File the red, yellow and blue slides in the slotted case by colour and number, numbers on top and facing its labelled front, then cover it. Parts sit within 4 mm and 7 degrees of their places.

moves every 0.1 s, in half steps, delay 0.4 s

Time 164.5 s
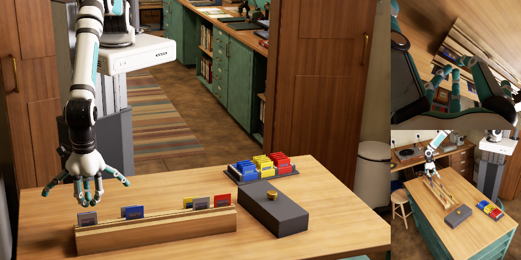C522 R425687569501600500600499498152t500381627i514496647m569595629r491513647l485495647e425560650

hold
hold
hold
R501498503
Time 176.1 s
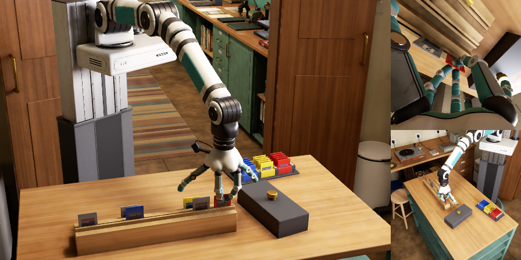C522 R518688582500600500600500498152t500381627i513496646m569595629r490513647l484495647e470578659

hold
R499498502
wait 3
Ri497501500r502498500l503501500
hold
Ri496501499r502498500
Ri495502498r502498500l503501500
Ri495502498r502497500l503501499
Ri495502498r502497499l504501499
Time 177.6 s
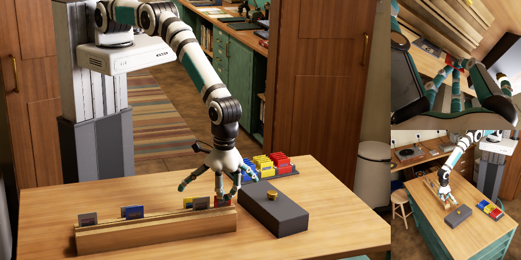C522 R519688583500600500600500498149t500381627i507498645m569595629r493510647l489496647e470578659

Rl506503497
hold
Rl506504496
R498494504
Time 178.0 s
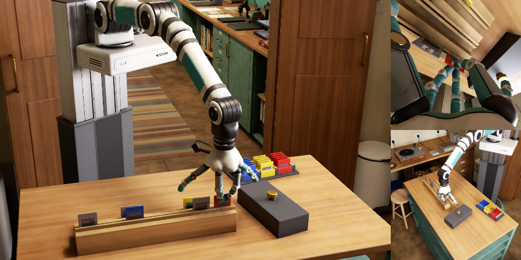C522 R519688583500600500600500498149t500381627i507498645m569595629r494509647l490496647e470578659

R498488504
R501474503
R503464508
R512462533
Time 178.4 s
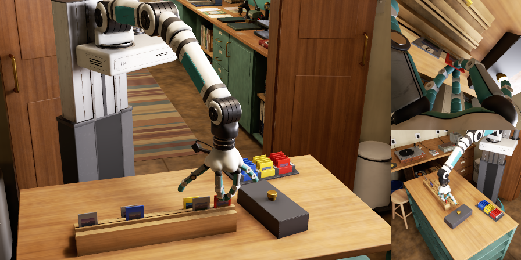C522 R519688583500600500600500498149t500381627i507498645m569595629r494509647l490497647e470578659

R524466559498498499500
R538478584496496498500
R547490602496496498500
R552496609496498498500
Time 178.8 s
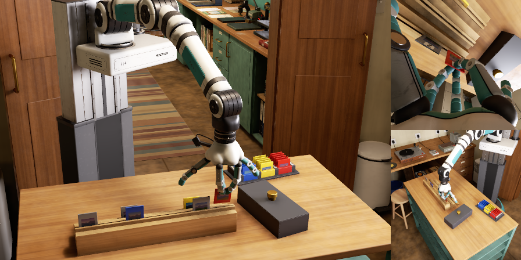C522 R519683584500600500600500498149t500381627i507498645m569595629r494509647l490497647e470574660

R551498611496498498500
R549498610498496499500
R549498608498496499500
R549498608496496498500
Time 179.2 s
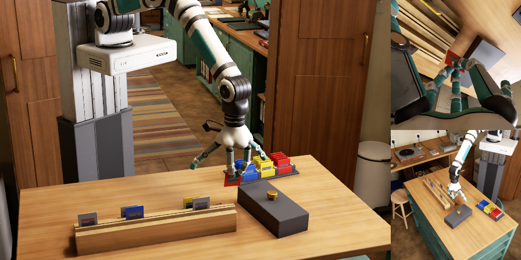C522 R529679604501600497600499500149t500381627i507498645m569595629r494509647l490497647e474558668

R549498608496496498500
R549498608496496498500
R550498609496496498500
R549498610
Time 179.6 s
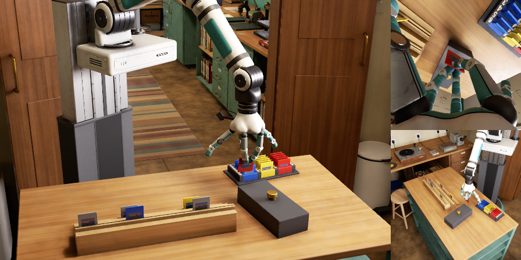C522 R540679628502600495600498503149t500381627i507498645m569595629r494509647l490497647e481549680

R549498608496498498500
R549500608496496498500
R549506608498496499500
R545524601496496498500
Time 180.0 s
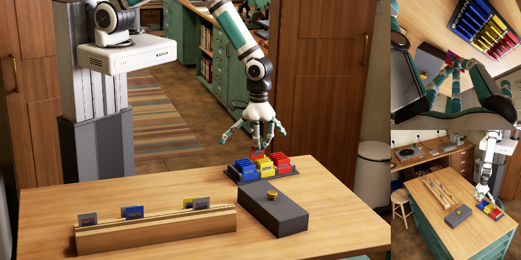C522 R551679653503600491600497506149t500381627i507498645m569595629r494509647l490497647e487544693

R541544592
R528554564499498497500
R512554533
R501538512
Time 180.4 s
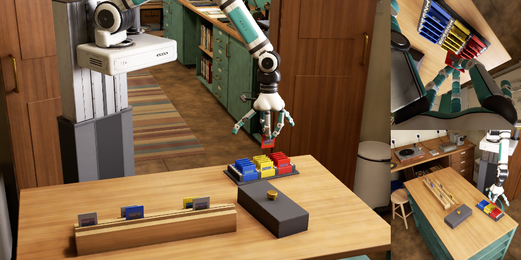C522 R564682679504599488600497508149t500381627i507498645m569595629r494509648l490497647e495544709

R498518504
R498504499
hold
hold
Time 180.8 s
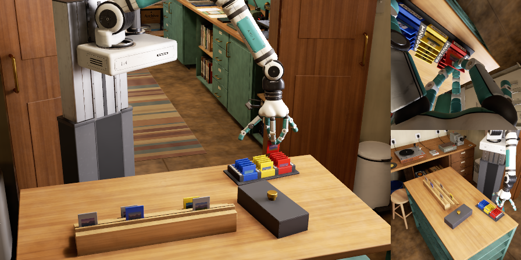C522 R568693689505599487600496509149t500381627i507498645m569595629r494509648l490497647e501551713

hold
hold
hold
R496498498
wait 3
R498500499503500495500
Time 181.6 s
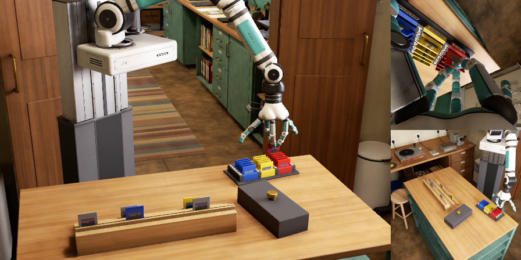C522 R568694689505599487599496509149t500381627i507498645m569595629r494509648l490497647e501553713

R499504497505500491500
R497504496
R496506498
R498508499
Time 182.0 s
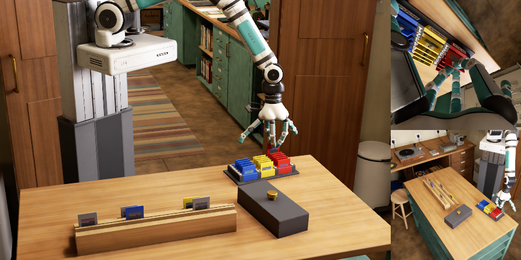C522 R568694689506599488599495509149t500381627i507498645m569595629r494509648l490497647e501553713

R498510499
R496512498
R496512500
R497506501
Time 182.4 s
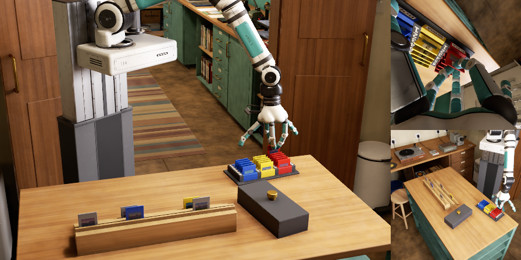C522 R568696688509599489599492509149t500381627i507498645m569595629r494509648l490497647e502554712

hold
hold
hold
Ri503499500r498502500l497499500
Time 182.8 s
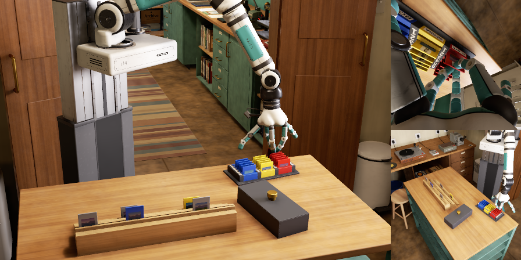C522 R568699688509599489599492509149t500381627i507498645m569595629r494509648l490497647e502556711

hold
Rr498502500l497499500
Ri503499500r498502500l497499500
Ri504499501r498502500l497499500
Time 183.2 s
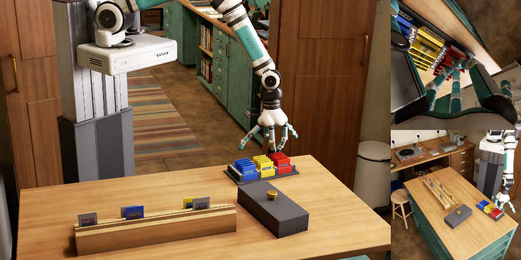C522 R568699688509599489599492509149t500381627i507498645m569595629r494510648l490497647e502556711

Ri504498502
Ri503499502
Rr499500499
hold
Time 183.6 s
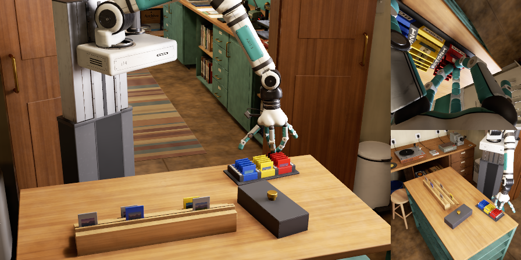C522 R568699688509599489599492509151t500381627i511497645m569595629r492512647l486496646e502556711

hold
R497492501
R495486497
R488472489
R475460474502500501500
R451458446502502501500
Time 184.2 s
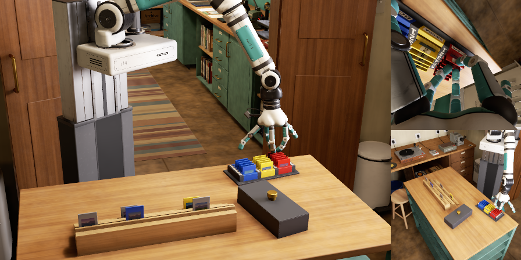C522 R568699688509599489599492509152t500381627i514496646m569595629r491513646l485495646e502555711

R430466422504504502500
R420480410505504503500
R417492406503504504500
R416496406503504504500
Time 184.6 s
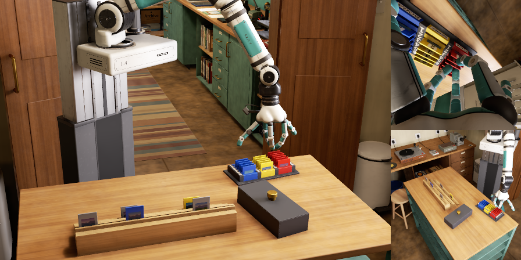C522 R565692684509599490599492509152t500381627i514496646m569595629r490513646l485495646e498548708

R415498407503504504500
R416498406503504504500
R416498406503504504500
R416498406503504504500
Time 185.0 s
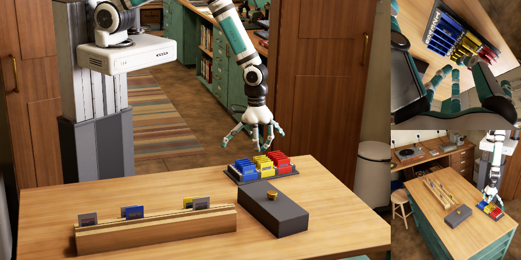C522 R550689666507599492600493506152t500381627i514496646m569595629r490513646l485495646e491544699

R416498406503504504500
R416498406503504504500
R416498406504504502500
R416500406503504504500
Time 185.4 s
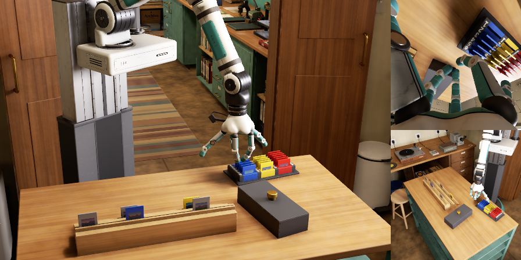C522 R529689642504600495600496503152t500381627i514496646m569595629r490513646l485495646e480544683

R417504406503504504500
R427518418503502504500
R439532435501502503500
R464546461
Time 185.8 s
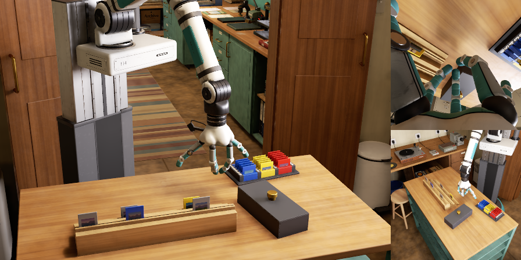C522 R513689623503600498600497500152t500381627i514496646m569595629r490513646l485495646e472546674

R485552486
R496538498
R499520502
hold
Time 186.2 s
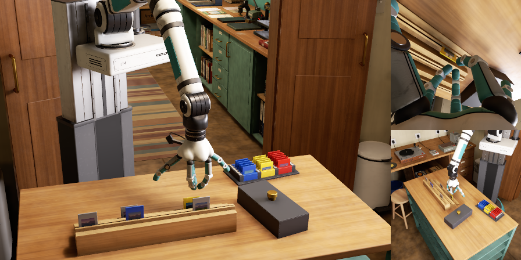C522 R498693605501600500600499498152t500381627i514496646m569595629r490513646l485495646e464554663

R499500502
hold
hold
hold
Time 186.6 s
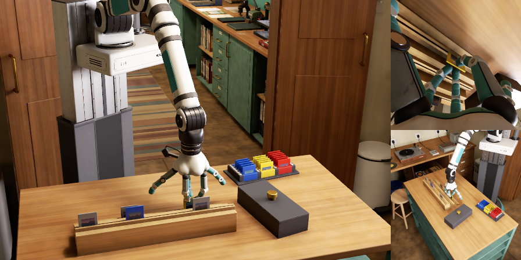C522 R496702603500600500600500498152t500381627i514496646m569595629r490513646l485495646e464561660

hold
R501498503
hold
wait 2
Ri497501500r502498500l503501500
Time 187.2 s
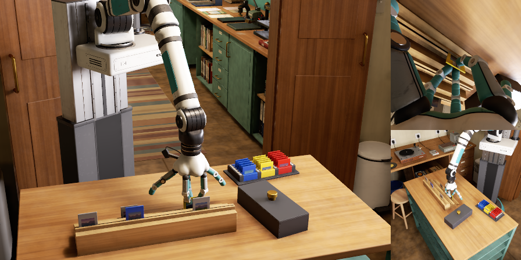C522 R496702603500600500600500498152t500381627i514496646m569595629r490513646l485495646e464561660

hold
Ri497501499r502498500
Ri496501498r502498500l503501500
Ri495501498r502498500l503501500
Rr502497500
Ri496501499r502497499l504501499
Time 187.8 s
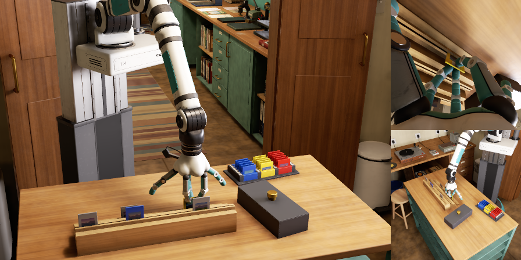C522 R496702603500600500600500498151t500381627i511496647m569595629r492511646l487496647e464561660

Ri496502498r502496498l505502498
Ri496502498r503495498
Ri495502497l506503497
hold
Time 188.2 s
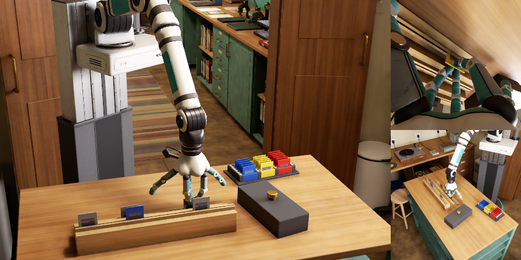C522 R496702603500600500600500498149t500381627i508497645m569595629r494510647l489496647e464561660

Ri494502496r503494497
Rr502493496l506503496
R499492502
R498482504r501493497l506503497
